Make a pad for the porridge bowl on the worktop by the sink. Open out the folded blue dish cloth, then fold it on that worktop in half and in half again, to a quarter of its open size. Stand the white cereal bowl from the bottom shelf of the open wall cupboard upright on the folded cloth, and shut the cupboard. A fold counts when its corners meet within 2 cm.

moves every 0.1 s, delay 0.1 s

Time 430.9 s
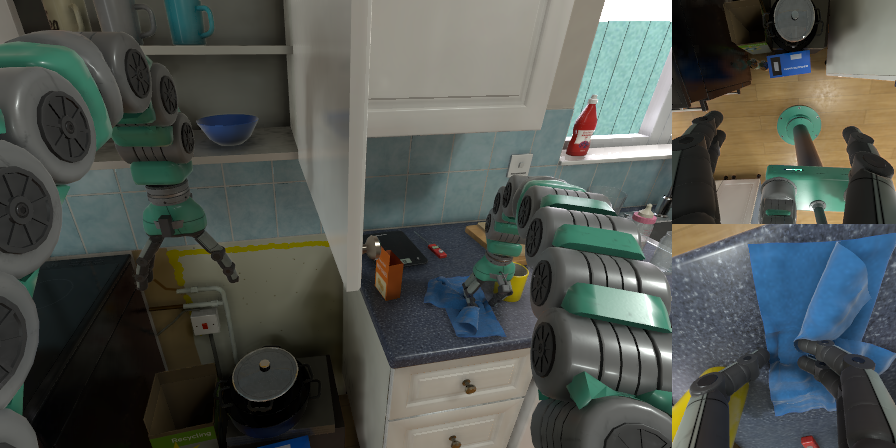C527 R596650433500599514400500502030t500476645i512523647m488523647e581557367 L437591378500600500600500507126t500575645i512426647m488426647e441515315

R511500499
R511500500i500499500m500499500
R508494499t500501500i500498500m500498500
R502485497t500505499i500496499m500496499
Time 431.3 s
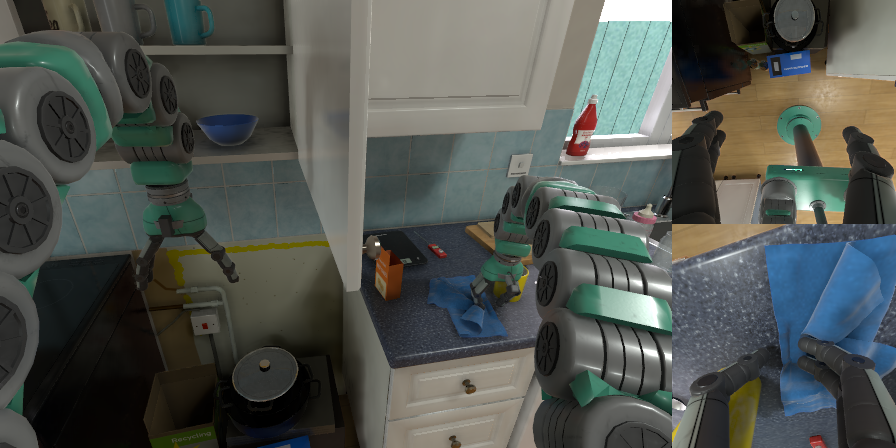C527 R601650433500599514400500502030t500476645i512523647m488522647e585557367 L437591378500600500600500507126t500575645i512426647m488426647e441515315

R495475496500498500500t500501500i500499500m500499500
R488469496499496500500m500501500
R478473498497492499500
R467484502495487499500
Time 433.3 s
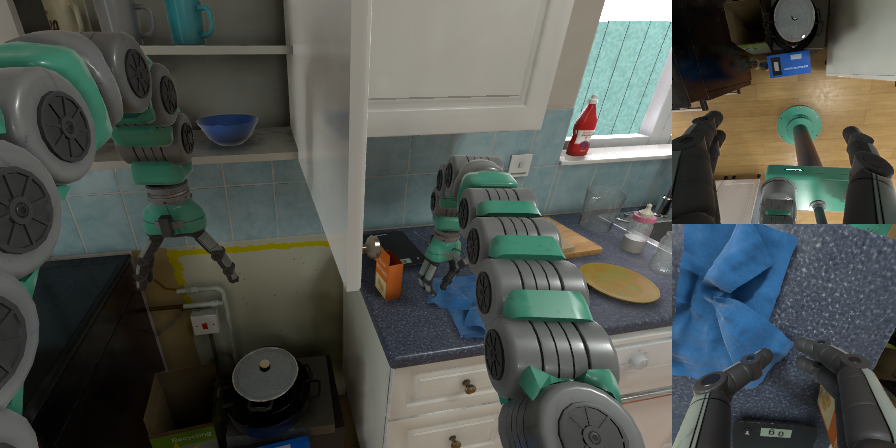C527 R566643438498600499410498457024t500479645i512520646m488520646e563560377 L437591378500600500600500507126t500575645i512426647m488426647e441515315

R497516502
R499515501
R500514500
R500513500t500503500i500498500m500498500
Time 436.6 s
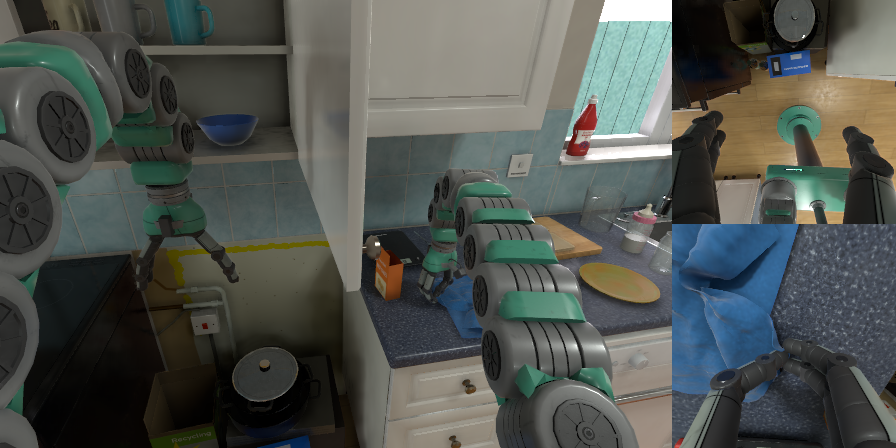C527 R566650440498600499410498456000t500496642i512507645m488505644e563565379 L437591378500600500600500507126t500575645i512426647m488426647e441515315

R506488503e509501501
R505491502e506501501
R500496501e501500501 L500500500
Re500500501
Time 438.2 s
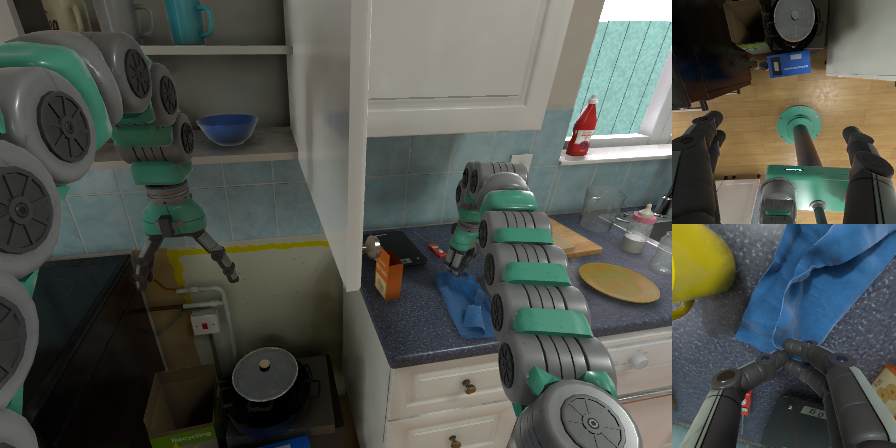C527 R587641457502599514417510445000t500496642i512507645m488505644e576574384 L437591378500600500600500507126t500575645i512426647m488426647e441515315

R522514517507500498500
R517514514506500498500
R513514510504500499500
R507508505
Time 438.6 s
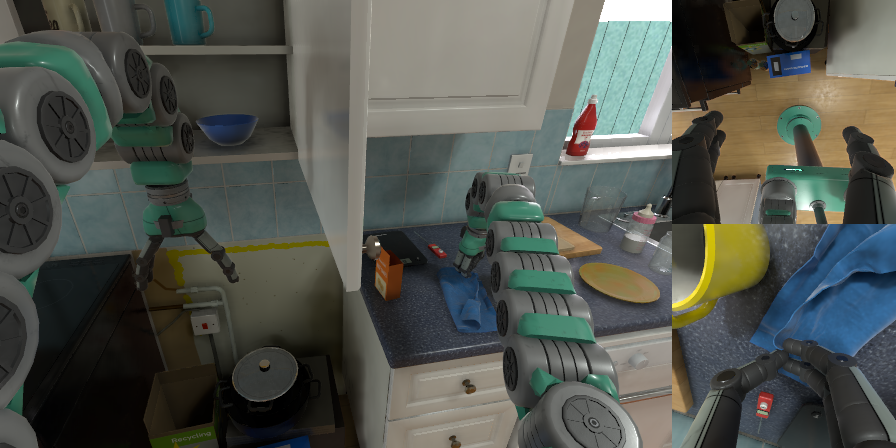C527 R595646463504597522418516446000t500496642i512507645m488505644e581579386 L437591378500600500600500507126t500575645i512426647m488426647e441515315

hold
R500501500
R500501500
hold
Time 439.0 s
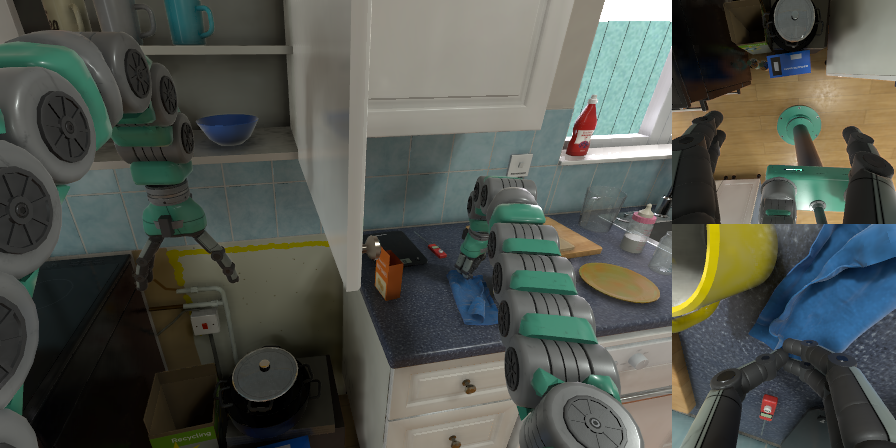C527 R596648464505597523418517446000t500496642i512507645m488505644e582580386 L437591378500600500600500507126t500575645i512426647m488426647e441515315

hold
hold
hold
hold
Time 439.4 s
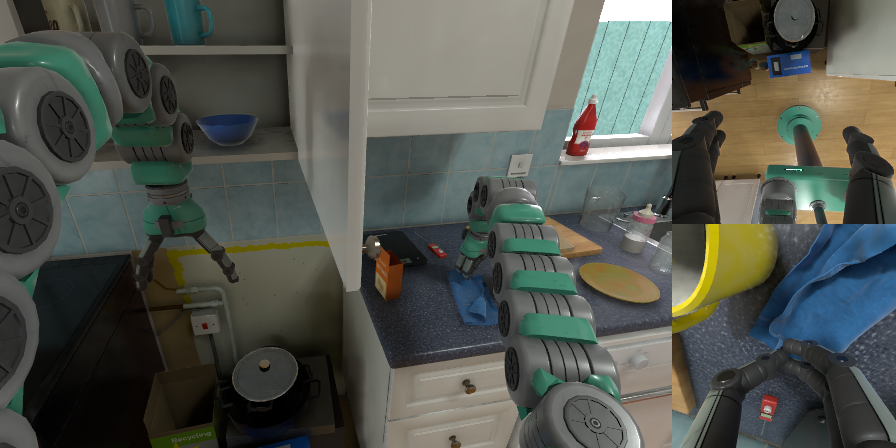C527 R596648464505597523418517446000t500496642i512507645m488505644e582580386 L437591378500600500600500507126t500575645i512426647m488426647e441515315

hold
hold
hold
hold
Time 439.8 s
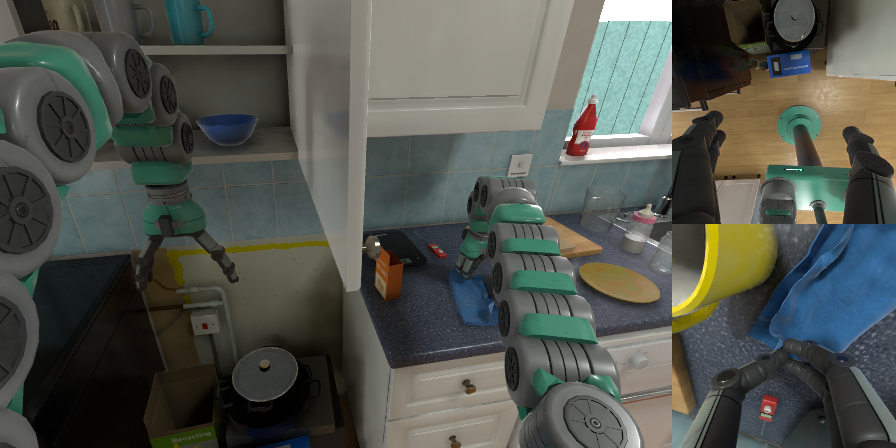C527 R596648464505597523418517446000t500496642i512507645m488505644e582580386 L437591378500600500600500507126t500575645i512426647m488426647e441515315

hold
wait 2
R501501500t500512494i500489495m500490496
R502502501t500502498i500497498m500499499
R502502501t500489502i500508501m500510501
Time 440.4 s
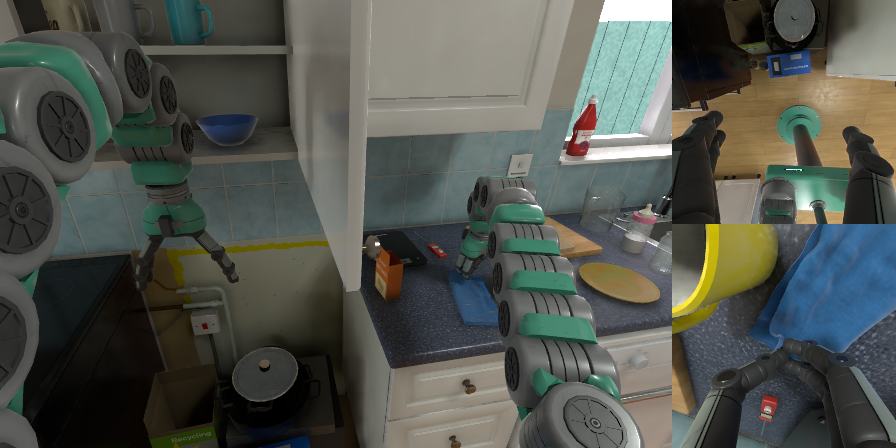C527 R597648464505597523418517446000t500496642i512507645m488505645e582581386 L437591378500600500600500507126t500575645i512426647m488426647e441515315

R502503501t500482503i500514501m500516502
R502503501t500482503i500514502m500516502
R502503502501500499500t500490502i500509501m500509501
R505501503502500499500i500503501
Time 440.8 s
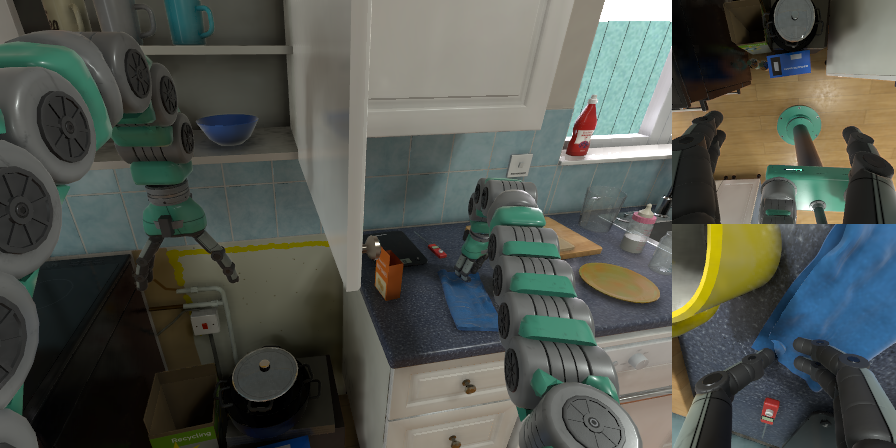C527 R597649465505597523418517446023t500479645i512519646m488520646e583582386 L437591378500600500600500507126t500575645i512426647m488426647e441515315

R507499504503500499500
R509499506503500499500
R508499506m500499500
R509500506502500499500
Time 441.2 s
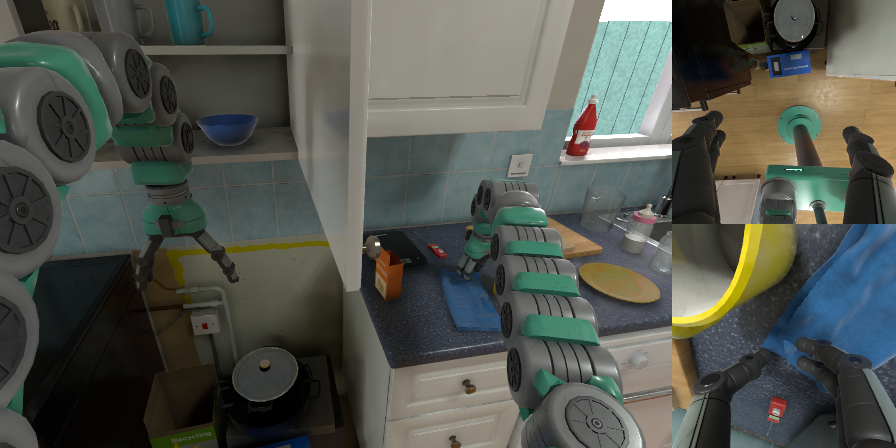C527 R600649467506596527418520446027t500477646i512521647m488522646e584582386 L437591378500600500600500507126t500575645i512426647m488426647e441515315

R509500505503500499500
R509498506503500499500
R510498506
R510500506503500499500
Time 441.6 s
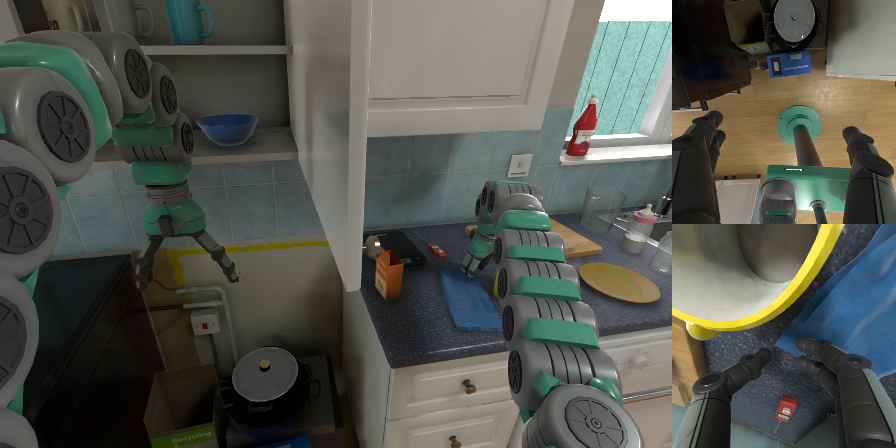C527 R604649469507595529418522447026t500477646i512521647m488521646e585584387 L437591378500600500600500507126t500575645i512426647m488426647e441515315

R509497504504500499500t500503500i500496500m500498501
R504490500503500499500t500506500i500494500m500496501
R499478498503501499500i500494500m500495500
R492471493502503500500t500506500i500495500m500494500
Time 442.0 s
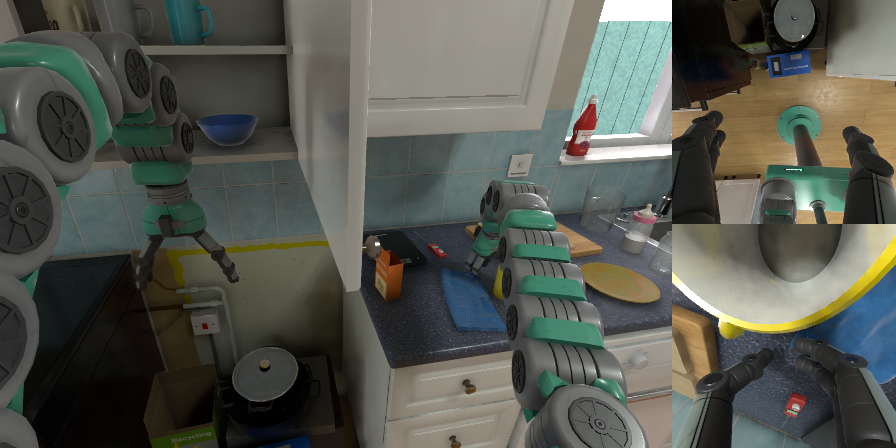C527 R607646471508594534419526448019t500481646i512517647m488518647e587583386 L437591378500600500600500507126t500575645i512426647m488426647e441515315

R487468488500505502500t500504499i500497499m500496499
R480474484497509504500t500510496i500492497m500491497
R475486479493513506500t500501500i500499500m500499500
R472494477491515507500t500506498i500495498m500495498
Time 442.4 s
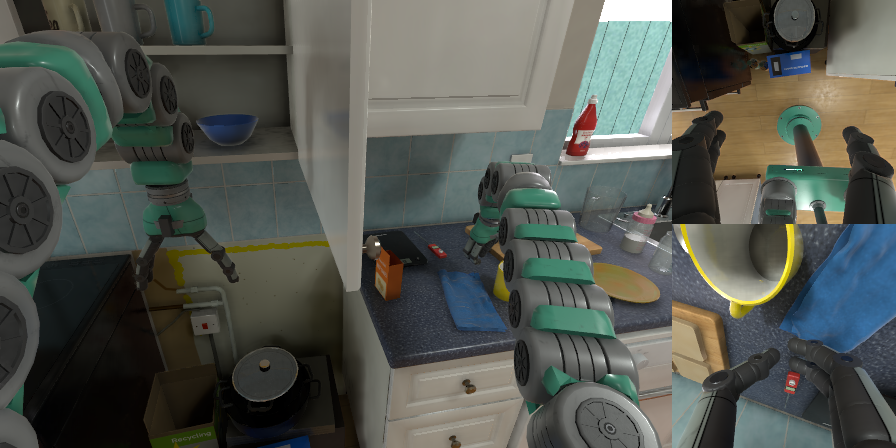C527 R600635465508594532413522456005t500489644i512511645m488511645e583571381 L437591378500600500600500507126t500575645i512426647m488426647e441515315

R473494476491515507500t500498502i500500501m500500501
R475495476492515507500t500503499i500497499m500497499
R478497474492516506500t500509496i500493497m500493497
R484499471492517505500t500498501i500501501m500501501
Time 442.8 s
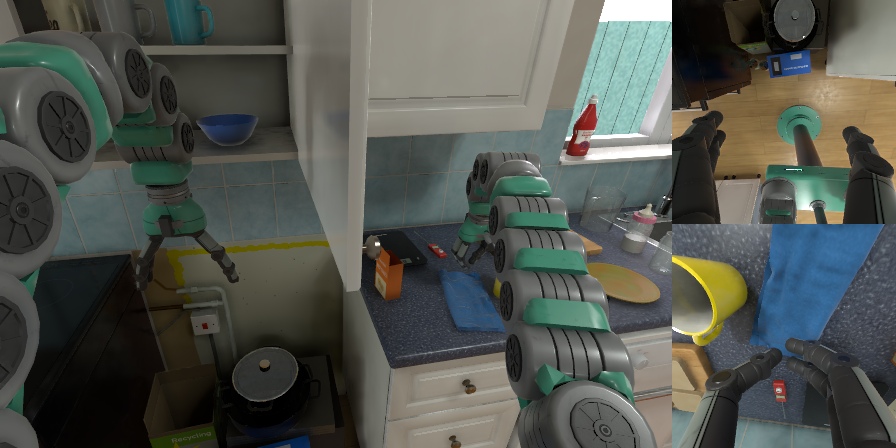C527 R590633454504598520404509474001t500490644i512509645m488509645e577565379 L437591378500600500600500507126t500575645i512426647m488426647e441515315

R489501469492517504500
R493501468492517503500t500494503
R493501468493517503500
R495504469493516503500
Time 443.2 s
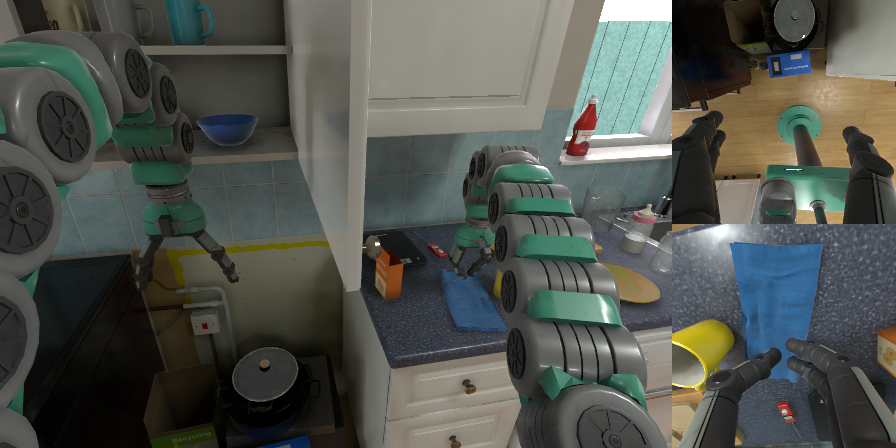C527 R585633441503600509400503498004t500488645i512510646m488510646e573557374 L437591378500600500600500507126t500575645i512426647m488426647e441515315

R495501472494514502500i500501500
R496501478495511502500
R497501485496508502500
R498501492
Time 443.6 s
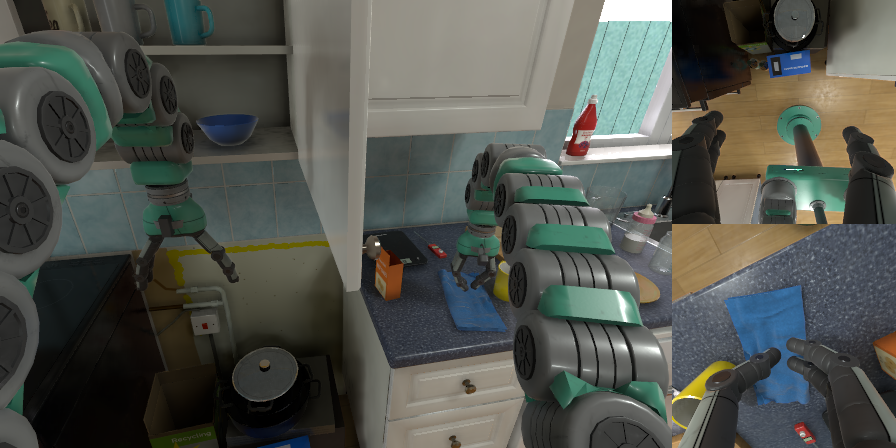C527 R584634431500600502401500516005t500488645i512511646m488511647e572552369 L437591378500600500600500507126t500575645i512426647m488426647e441515315

R499501497499501500500
hold
hold
R500502510502498500500t500497500i500503500m500503500
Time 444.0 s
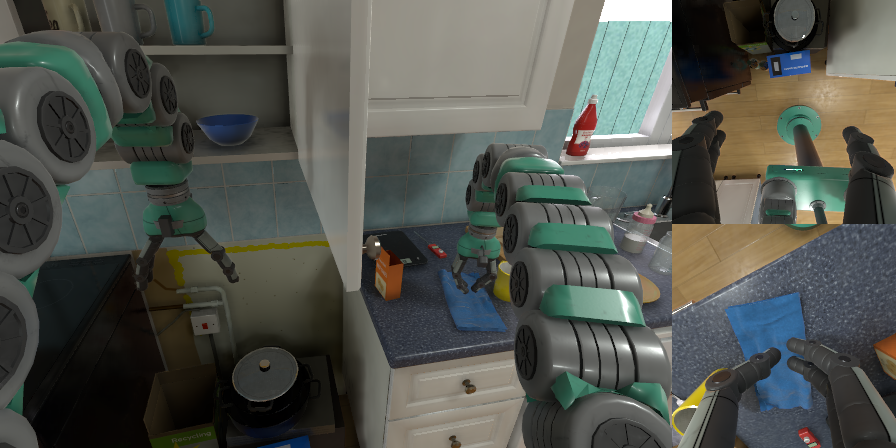C527 R583634429500600500402500519005t500488645i512511647m488511647e572552368 L437591378500600500600500507126t500575645i512426647m488426647e441515315

R500505521505495500500
R500509533508492501500m500503500
R501510541510490501500
R501511547512488501500
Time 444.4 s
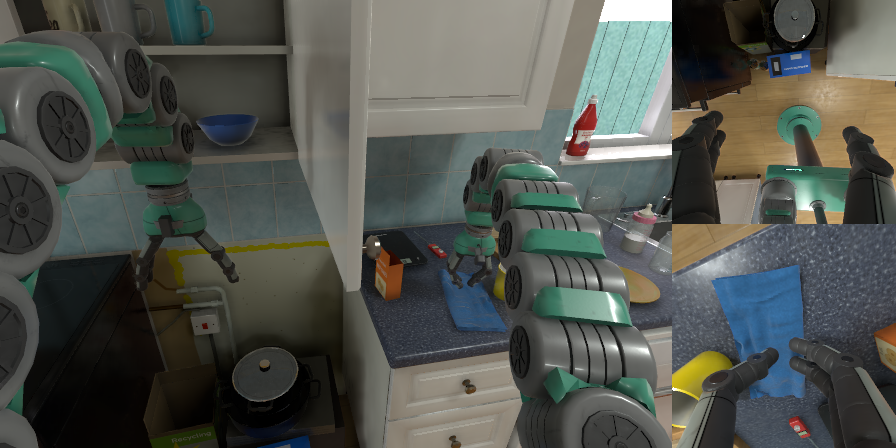C527 R583637439499600508401498511011t500485645i512514647m488513647e573555372 L437591378500600500600500507126t500575645i512426647m488426647e441515315

R501512549513487501500
R502513548513488501500
R502512543512490501500
R502512532509493501500
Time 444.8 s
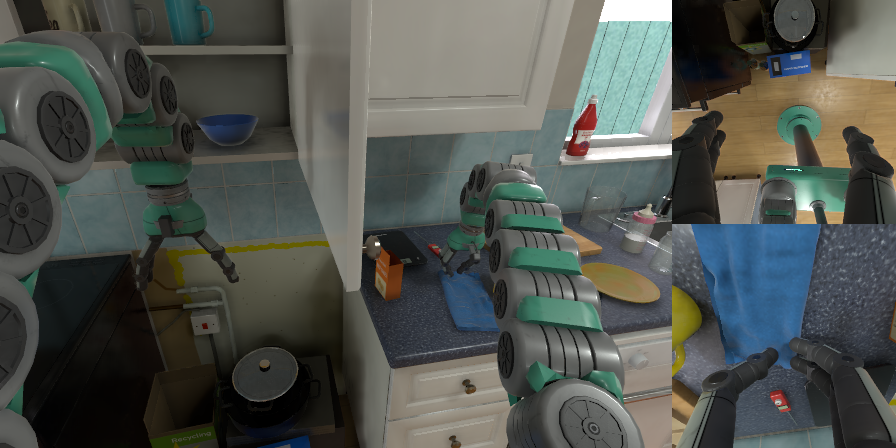C527 R583641459495597523400496493011t500485645i512514647m488514647e576567380 L437591378500600500600500507126t500575645i512426647m488426647e441515315

R501513521505495501500
R501514511
R500516505
R500515501500500500500
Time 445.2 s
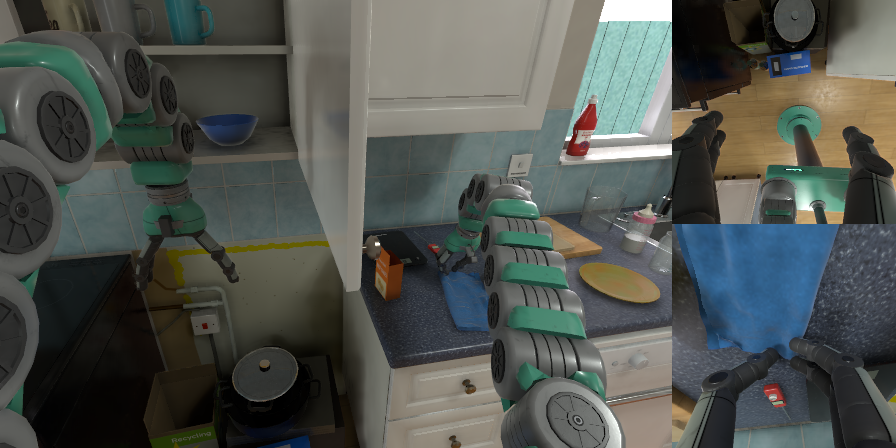C527 R584647467492596528401496487011t500485645i512514647m488514647e578578385 L437591378500600500600500507126t500575645i512426647m488426647e441515315

R500514500499499500500t500497500i500503500m500503500
R502509500
R503503501
R503502500t500496500i500505501m500504500
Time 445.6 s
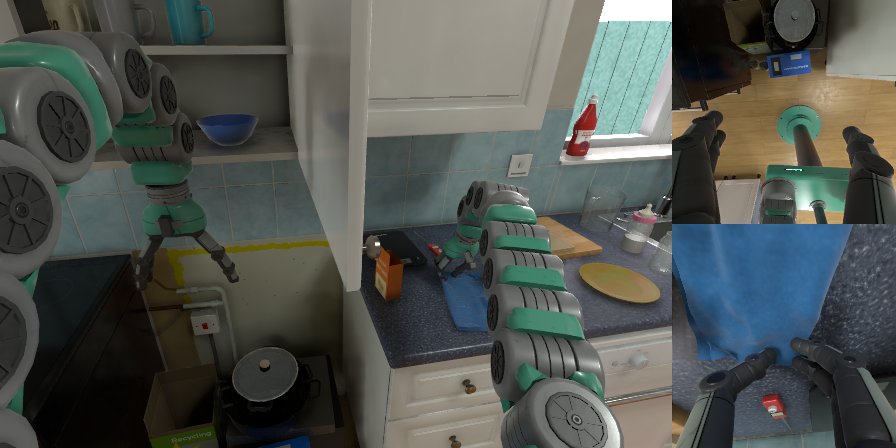C527 R584652467492596527401496486016t500483645i512516646m488516647e578580386 L437591378500600500600500507126t500575645i512426647m488426647e441515315

R503502500t500497500m500503500
R503502500t500495500i500508500m500505500
R503502500500501499500t500498500i500506500m500502500
R503502500t500495500i500509500m500505500
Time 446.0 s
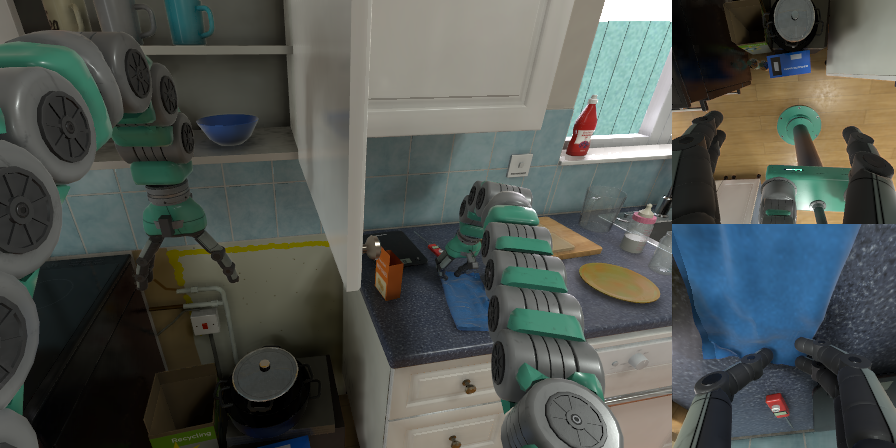C527 R585652468492596527401496486025t500479645i512521646m488520647e579581387 L437591378500600500600500507126t500575645i512426647m488426647e441515315

R503502500t500497500i500507501m500503500
R503502500t500494500i500510501m500506500
R503502500t500496500m500503500
R503502500499500499500t500492500i500511501m500506500
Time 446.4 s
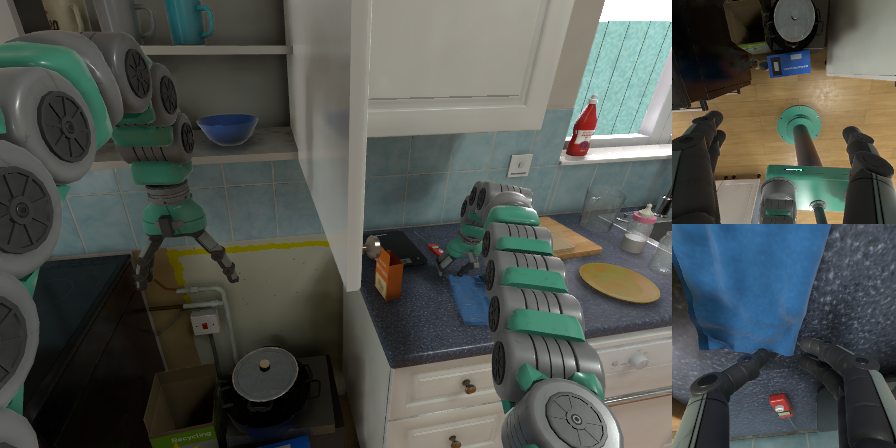C527 R587652468493596527401496487034t500475645i512527646m488525647e580581387 L437591378500600500600500507126t500575645i512426647m488426647e441515315

R503502500t500495500i500508501m500503500
R503502501500500499500t500491500i500511501m500506500
R504501501t500494500m500503500
R503501501t500491500i500512501m500506500
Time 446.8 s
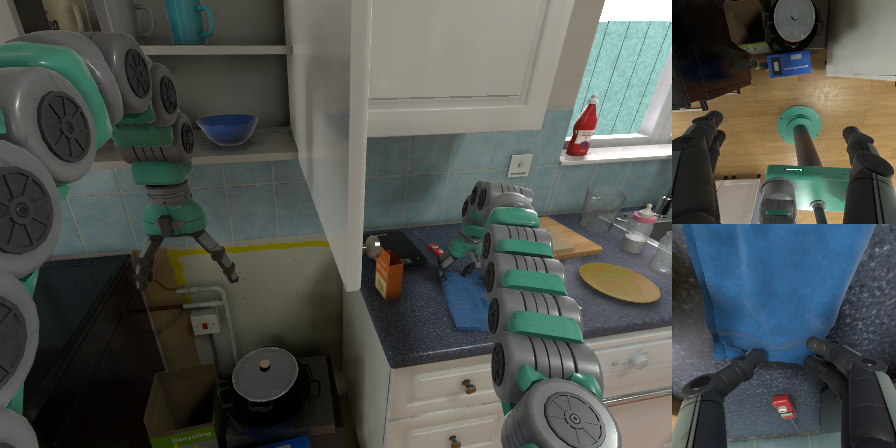C527 R588652468494596527401497487047t500467645i512533646m488530647e580582387 L437591378500600500600500507126t500575645i512426647m488426647e441515315

R503502501t500496501
R503502501t500495500i500511500m500506500
R504502501m500505500
R504502501t500493500i500511500m500506500
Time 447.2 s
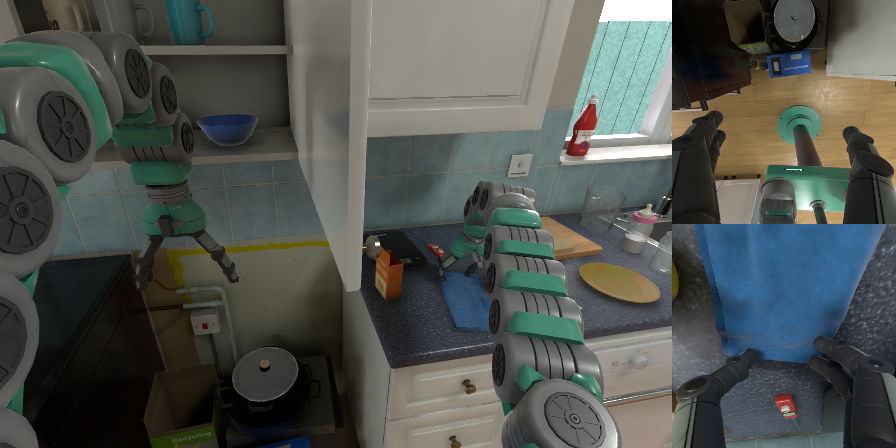C527 R589652468494596527401497487059t500462645i512541646m488536647e581583387 L437591378500600500600500507126t500575645i512426647m488426647e441515315

R504501501i500508500m500504500
R503501501t500491500i500510500m500505500
R503501501t500492500i500508500
R504501501500500499500t500490500i500509500m500506500
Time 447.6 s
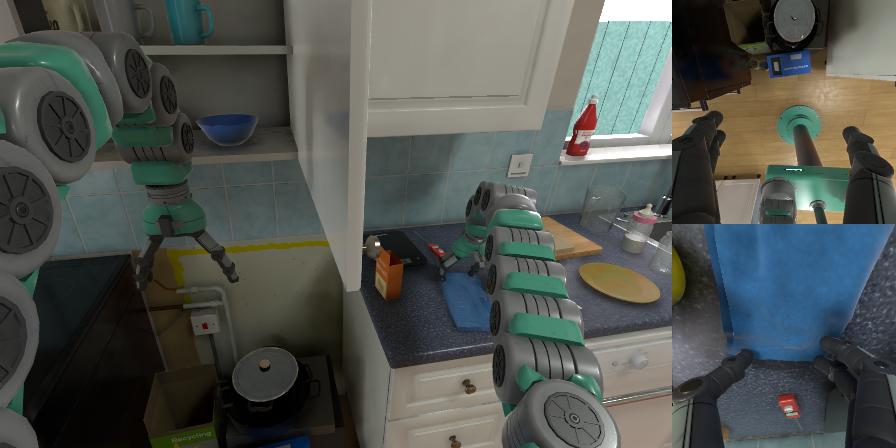C527 R590652468494596527401497487071t500456645i512548646m488541647e582584387 L437591378500600500600500507126t500575645i512426647m488426647e441515315

R504501501t500492500
R503501501t500492500i500507500m500506500
R503501501t500497500i500505499m500505500
R503501500i500505499m500505500
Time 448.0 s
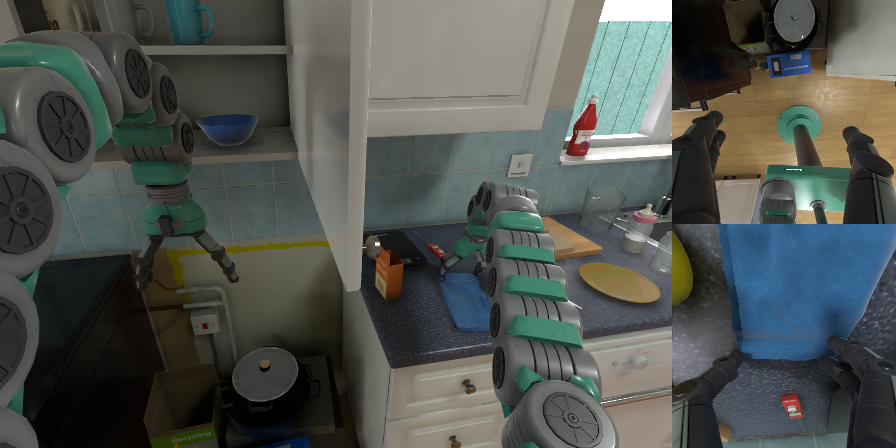C527 R592652468494596527401498487088t500446645i512556646m488547647e583585388 L437591378500600500600500507126t500575645i512426647m488426647e441515315

R504501500m500505500
R503500501
Ri500499501
Ri500497501
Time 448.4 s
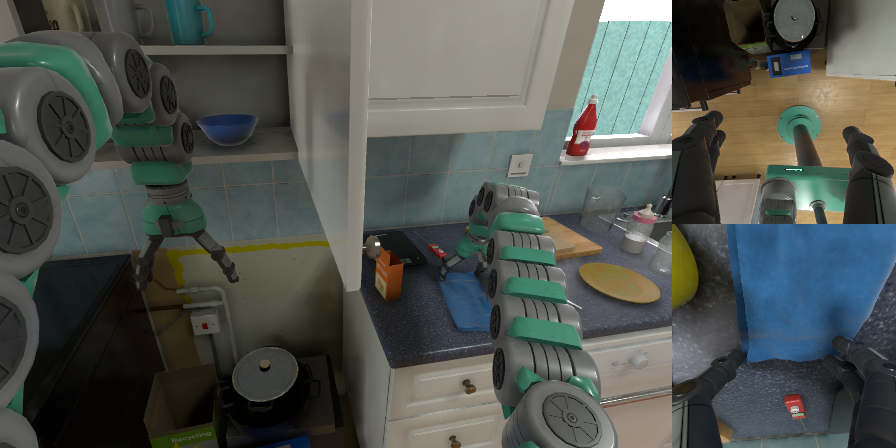C527 R593652468494596527401498487092t500447645i512560645m488553647e583586388 L437591378500600500600500507126t500575645i512426647m488426647e441515315

R501498500501500499500t500502500i500495501m500498500
R500490500503501499500t500508500i500489501m500492500
R497480498504501498500t500510500i500486501m500489500
R496471492502502497500i500487500m500489499
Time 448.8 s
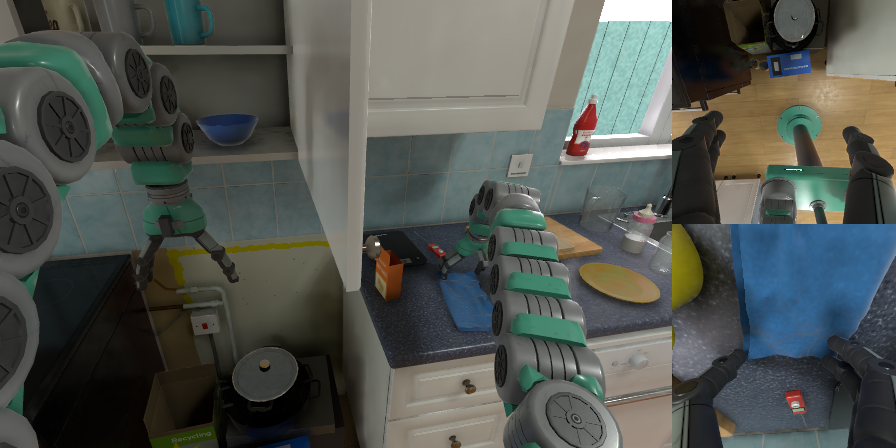C527 R593649468495596529401499487082t500451645i512552646m488548647e583584387 L437591378500600500600500507126t500575645i512426647m488426647e441515315

R496469486497504495500t500505500i500488500m500489500
R497474485495505495500t500503500i500488500m500488500
R497484489494504496500t500505500i500488500m500488500
R499493494t500507500i500489500m500495500
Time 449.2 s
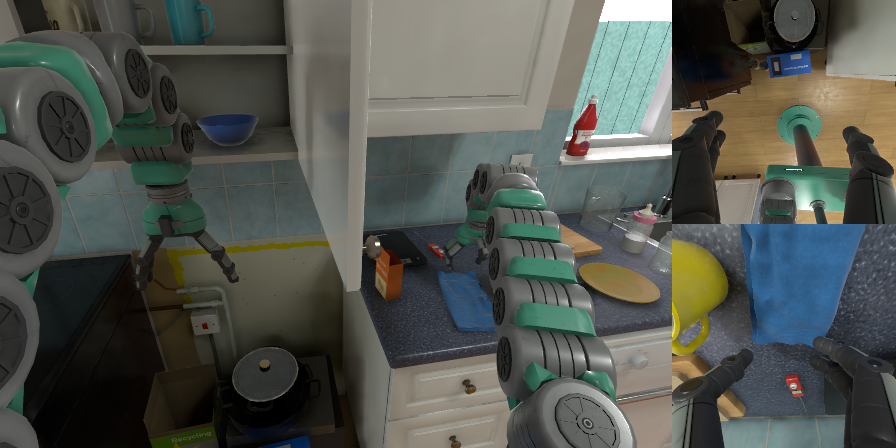C527 R592638463503596527400505492061t500458645i512537647m488535647e578572383 L437591378500600500600500507126t500575645i512426647m488426647e441515315

R500499498498501499500t500512500i500495500m500495500
Rt500507500i500499500m500499500
Rt500504499i500496499m500494499
Rt500502500i500498500m500499500
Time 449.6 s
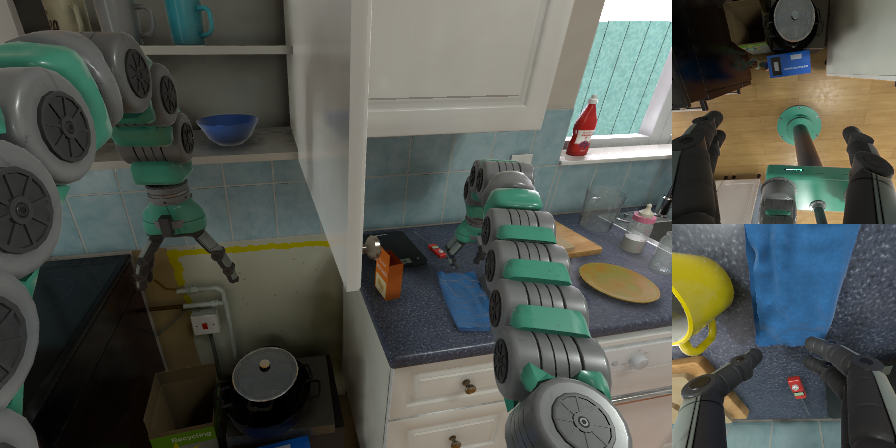C527 R592637462505597524400506494045t500468645i512531647m488529647e577573384 L437591378500600500600500507126t500575645i512426647m488426647e441515315

Rt500503500i500498500m500498500
R499499498499502501500t500501500m500499500
R498499495499505501500t500505500i500496500m500497500
R498498491498509502500i500496500m500497500
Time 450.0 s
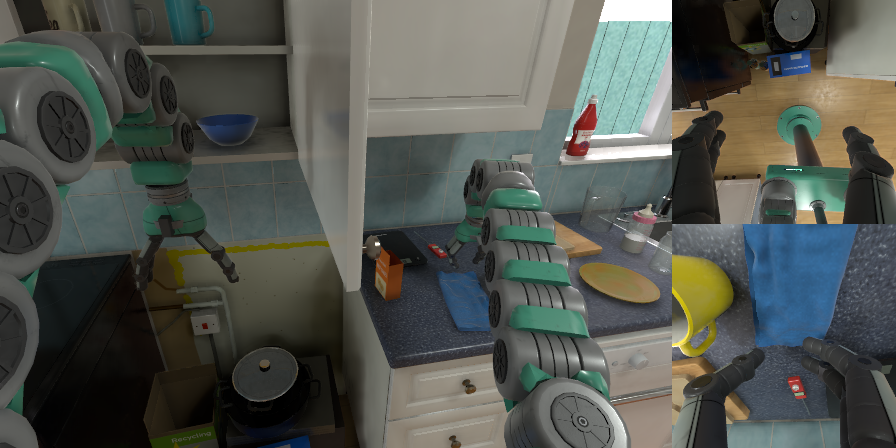C527 R591637462504597523400506496040t500470645i512528646m488527646e577573384 L437591378500600500600500507126t500575645i512426647m488426647e441515315

R497497487497513502500t500504500
R497497485497516503500t500504499i500497499m500496499
R496497484496517503500t500501500i500499500m500499500
R497496483496517503500t500503500i500498500m500498500
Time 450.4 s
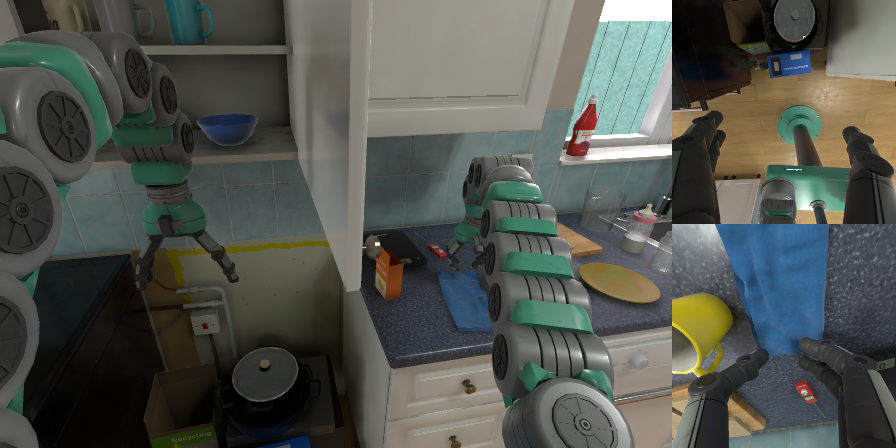C527 R590636456505598519401502514031t500475645i512524646m488523646e575568382 L437591378500600500600500507126t500575645i512426647m488426647e441515315

R495495483496518503500t500499501i500500501m500501501
R495495483496518503500
R496497483496518503500
R496498483495518504500
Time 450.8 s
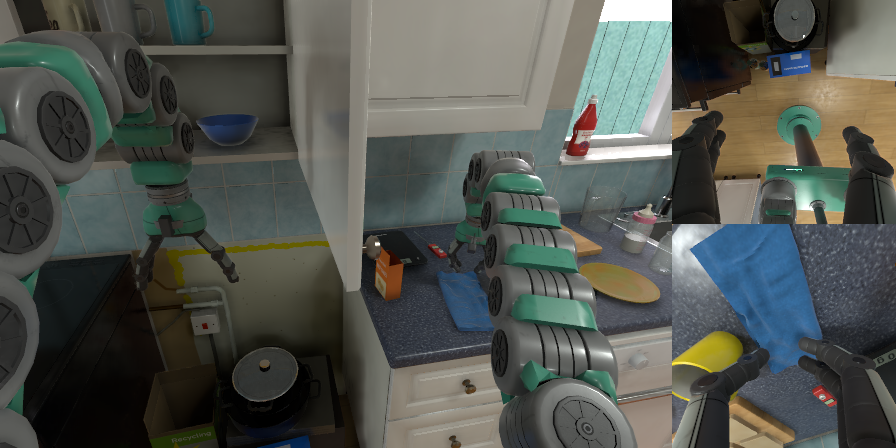C527 R589634449505599513408499539031t500475646i512524647m488523647e573564379 L437591378500600500600500507126t500575645i512426647m488426647e441515315

R496497482495518504500
R497497483496518503500
R497497483497518503500
R497498484497518503500
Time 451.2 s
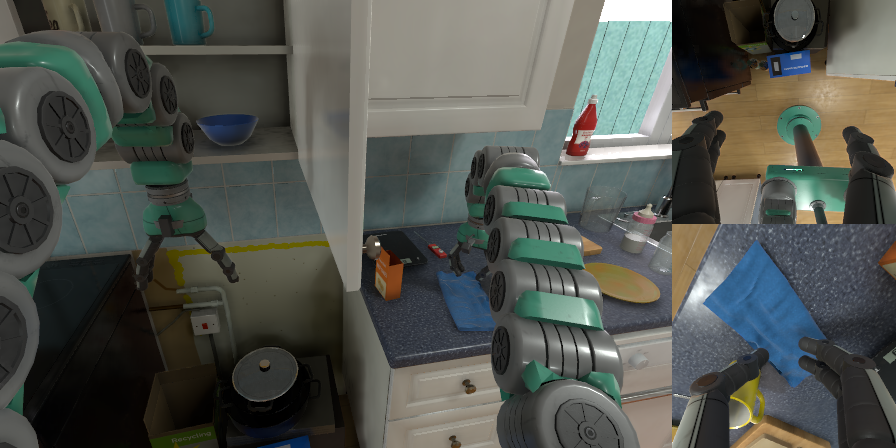C527 R587633442502600506421498562032t500475646i512524647m488524647e573560376 L437591378500600500600500507126t500575645i512426647m488426647e441515315

R499501484497518502500
R501505483498518501500
R501506482499518501500
R501505482499518501500
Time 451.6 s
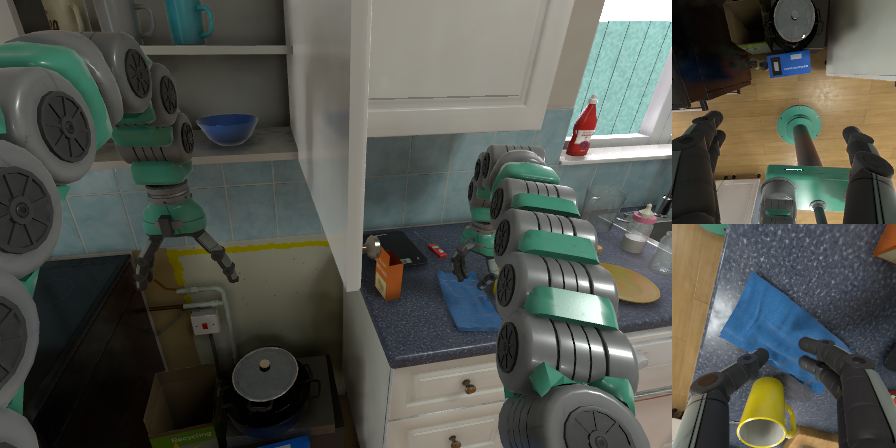C527 R587634435501600503440498580032t500475646i512524647m488524647e573556372 L437591378500600500600500507126t500575645i512426647m488426647e441515315

R501506483499518500500
R502507484499518500500
R501507482499519501500
R501506483499519501500
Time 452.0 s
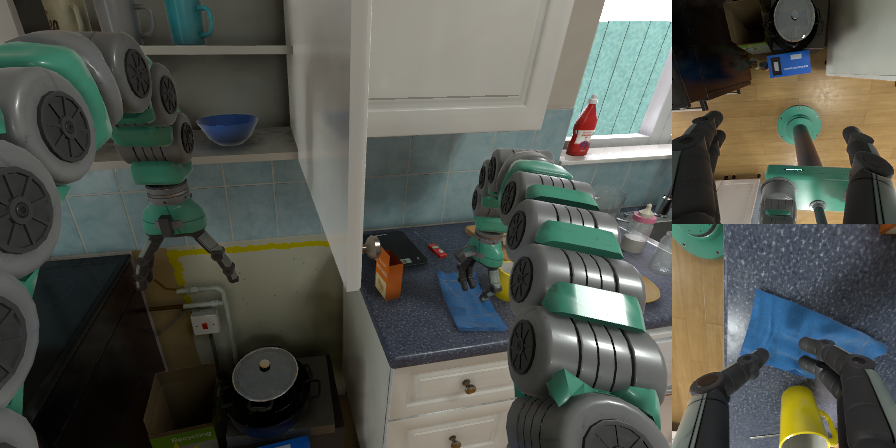C527 R587637428501600502462499593032t500475646i512524647m488524647e574552367 L437591378500600500600500507126t500575645i512426647m488426647e441515315

R501506484499518500500
R502507483499518500500
R502506484499517501500
R502505487499514501500
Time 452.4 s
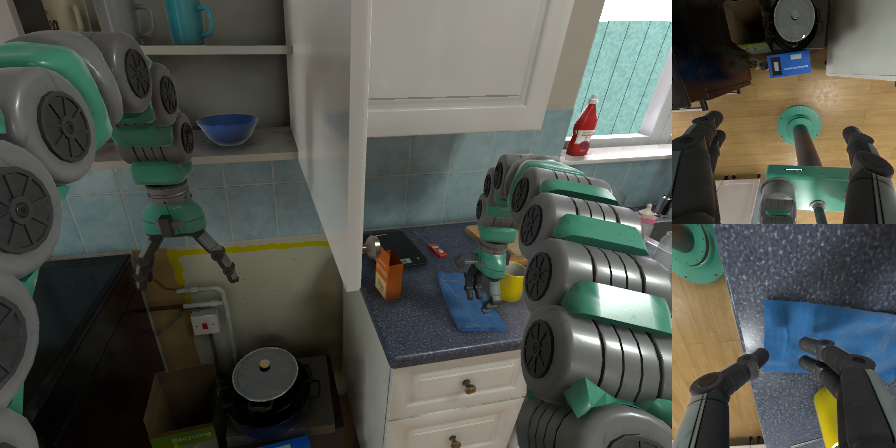C527 R588640421501600501488499599032t500475646i512524647m488524647e576549362 L437591378500600500600500507126t500575645i512426647m488426647e441515315

R501503491500510500500
R500501495500506500500
R500500497
hold
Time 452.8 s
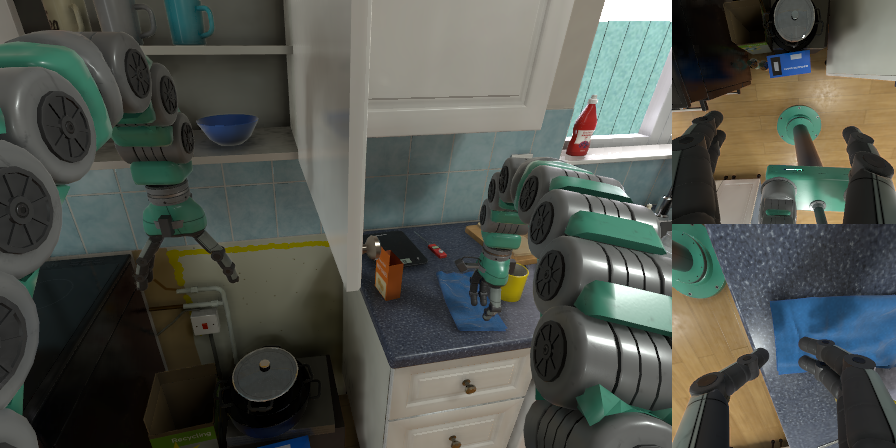C527 R588641417500600500501500600032t500475646i512524647m488524647e577548359 L437591378500600500600500507126t500575645i512426647m488426647e441515315

hold
hold
R502507502501500500500
R504512504502499500500
R505515503502499500500
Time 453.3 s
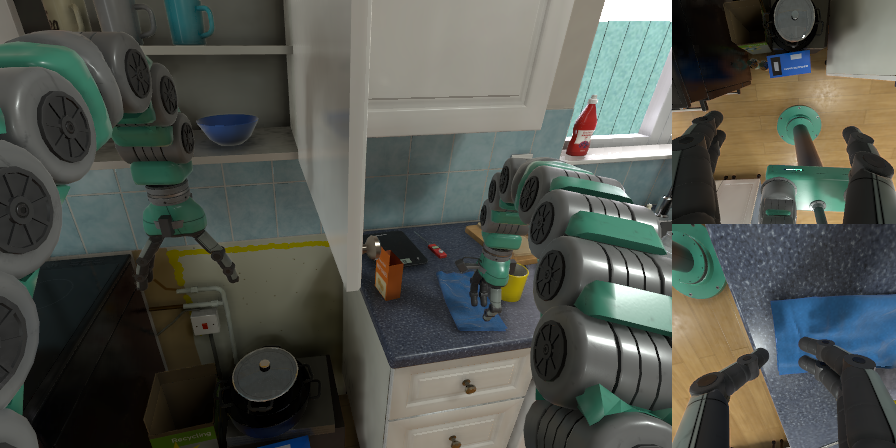C527 R588642418500600501501499600032t500475646i512524647m488524647e577548360 L437591378500600500600500507126t500575645i512426647m488426647e441515315

R503514502
R501514501
R500514500
R500513499
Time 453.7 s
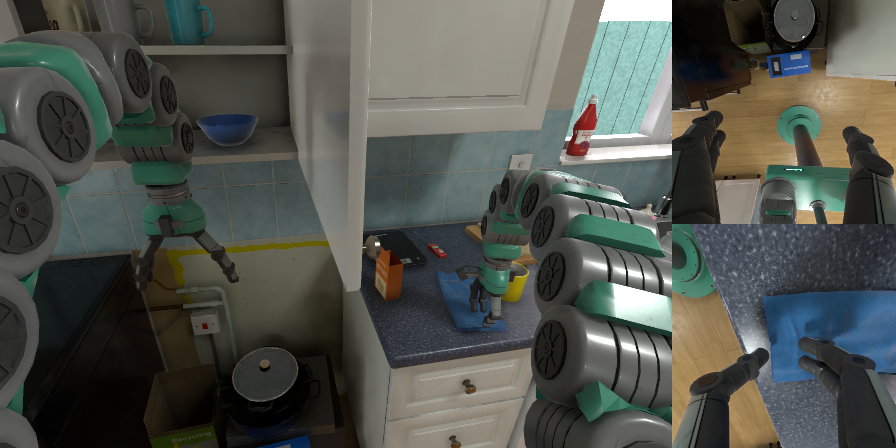C527 R590648419500600502500498600032t500475646i512524647m488524647e578551361 L437591378500600500600500507126t500575645i512426647m488426647e441515315

R500512500t500503500i500498500m500498500
R501507502501500500500t500504499i500497499m500497499
Rt500502500i500497500m500497500
R500502502t500502500m500499500
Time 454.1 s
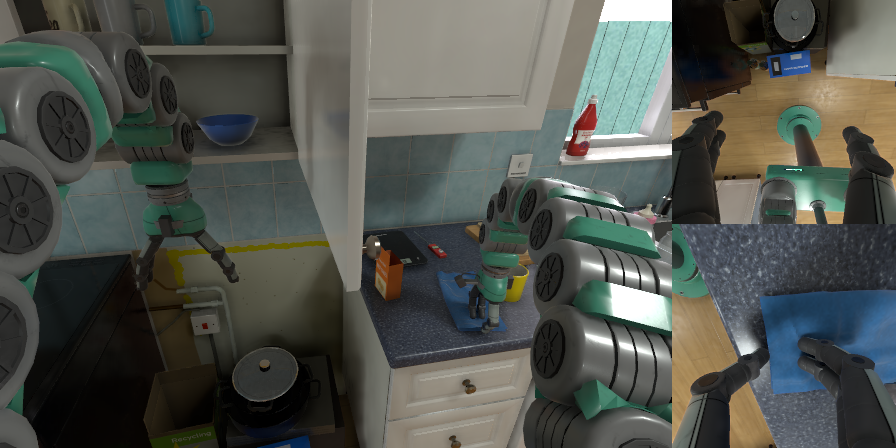C527 R590652419500600502500498600029t500476646i512523647m488522647e579553362 L437591378500600500600500507126t500575645i512426647m488426647e441515315

R500502503t500507498i500496499m500496499
R500502503501500500500t500512496i500492497m500492497
R500502503t500513495i500491497m500491497
R500501503t500509497i500492498m500492498
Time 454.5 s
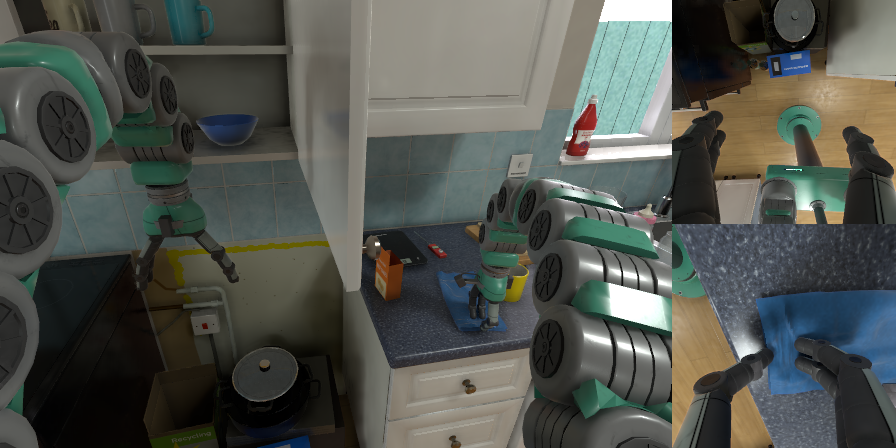C527 R590652419500600503500497600018t500482644i512518645m488518645e579554362 L437591378500600500600500507126t500575645i512426647m488426647e441515315

R500500503t500505499
R500499502t500504500i500496500m500496500
R500499502t500503500i500497500m500497500
R500500502t500504500i500496500m500496500
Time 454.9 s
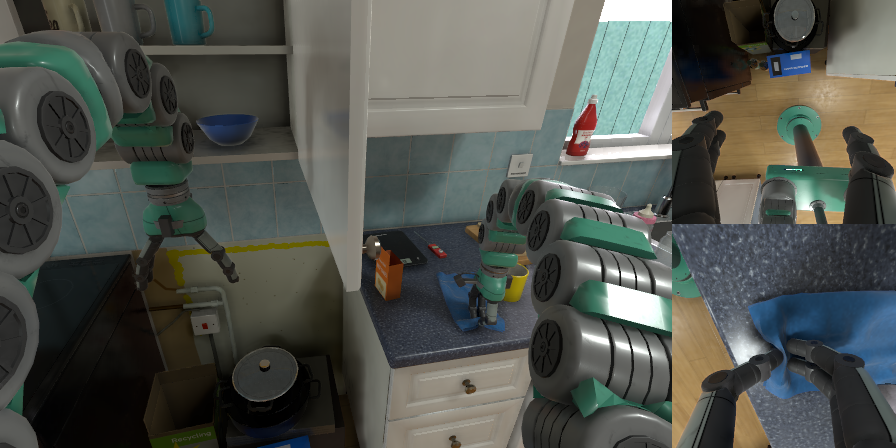C527 R590653420500600503500497600002t500491641i512510643m488510643e579554363 L437591378500600500600500507126t500575645i512426647m488426647e441515315

R500501502t500504499
Rt500504499i500496499m500496499
R500501500t500504499i500496499m500496499
Ri500496499m500496499
